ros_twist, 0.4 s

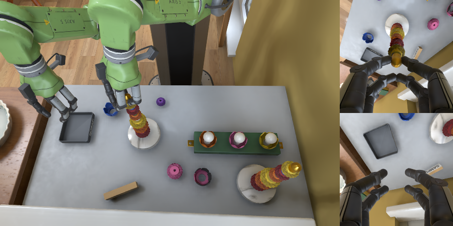R 385 -430 229, 22 -12 -97, 47 89 0, 32, tips 18 -24 146, 18 24 147, -18 24 147, -18 -24 147. L 418 -238 290, 10 -24 -97, 92 40 -1, 14, tips 18 15 146, 18 -15 146, -18 -6 143, -18 7 143. Base. Camera 697 -135 753, -43 2 -90, 16 99 -5

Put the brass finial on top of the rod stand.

right_twist: {linear: {x: 0.000, y: 0.000, z: 0.000}, angular: {x: 0.00, y: 0.00, z: 0.00}}
right_gripper: {position: 0.032}
right_thumb: {thumb_x: 0.000, thumb_y: 0.000, thumb_z: 0.000}
right_index: {index_x: 0.000, index_y: 0.000, index_z: 0.000}
right_middle: {middle_x: 0.000, middle_y: 0.000, middle_z: 0.000}
right_ring: {ring_x: 0.000, ring_y: 0.000, ring_z: 0.000}
left_twist: {linear: {x: 0.000, y: 0.000, z: 0.000}, angular: {x: -0.02, y: -0.01, z: 0.07}}
left_gripper: {position: 0.018}
left_thumb: {thumb_x: 0.000, thumb_y: 0.022, thumb_z: 0.007}
left_index: {index_x: 0.000, index_y: -0.029, index_z: 0.009}
left_middle: {middle_x: 0.000, middle_y: -0.013, middle_z: 0.003}
left_ring: {ring_x: 0.000, ring_y: 0.016, ring_z: 0.005}
cmd_vel: {linear: {x: 0.000, y: 0.000}, angular: {z: 0.000}}
